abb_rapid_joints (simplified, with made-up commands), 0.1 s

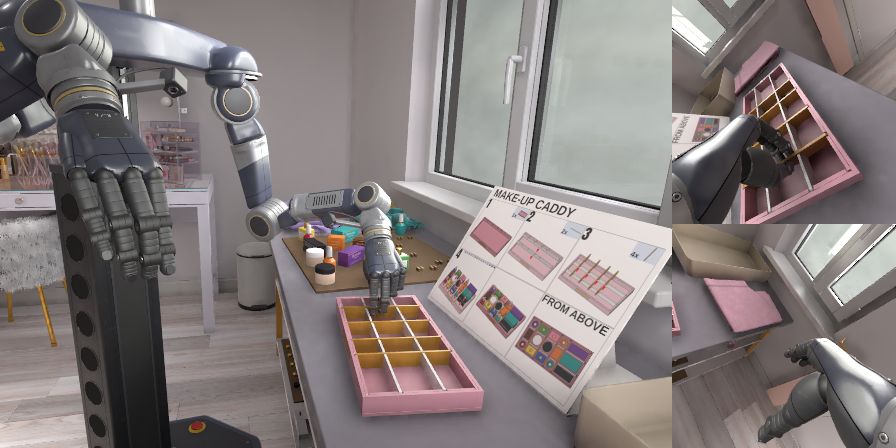R joints 81 68 -65 127 54 -100 48, 401 -331 1013, 0 0 -100, 94 -34 0, 96, tips 15 -12 123, 21 106 124, 4 106 125, -13 107 122, -28 104 102. L joints 47 18 -47 90 46 -77 -56, 478 154 773, 6 -5 -100, -56 83 -7, 0, tips 14 -40 124, 24 -54 125, 6 -55 125, -10 -43 56, -22 -42 51. Torso joints 559. Base. Camera 762 -610 1143, -43 87 -24, 89 45 2
T_ROB_R: MoveAbsJ [80.8,68.4,-65.5,126.9,53.9,-99.6,48.4], v10, fine, tool0;
T_ROB_R: g_MoveTo 96.0;
T_ROB_R: Set_thumb [15.0,-12.0,123.1];
T_ROB_R: Set_index [21.1,105.6,124.2];
T_ROB_R: Set_middle [4.0,106.3,125.3];
T_ROB_R: Set_ring [-12.5,106.7,121.6];
T_ROB_R: Set_little [-28.1,104.4,102.2];
T_ROB_L: MoveAbsJ [46.7,17.8,-46.5,90.1,45.9,-76.7,-55.5], v10, fine, tool0;
T_ROB_L: g_MoveTo 0.0;
T_ROB_L: Set_thumb [14.4,-40.0,124.1];
T_ROB_L: Set_index [23.9,-54.1,125.1];
T_ROB_L: Set_middle [6.0,-54.6,125.4];
T_ROB_L: Set_ring [-10.0,-43.0,55.6];
T_ROB_L: Set_little [-21.8,-41.5,50.5];
Set_torso [558.5];
Set_base [0.0,0.0,0.0];

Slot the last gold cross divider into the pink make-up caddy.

T_ROB_L: MoveAbsJ [46.8,17.4,-46.5,89.9,45.8,-76.1,-56.2], v20, fine, tool0;
T_ROB_L: Set_thumb [15.9,-52.2,120.0];
T_ROB_L: Set_index [22.3,-47.4,122.5];
T_ROB_L: Set_middle [5.6,-48.6,122.6];
T_ROB_L: Set_ring [-10.1,-43.2,55.2];
T_ROB_L: Set_little [-21.4,-41.5,50.6];
Set_base [-0.2,0.0,0.0];
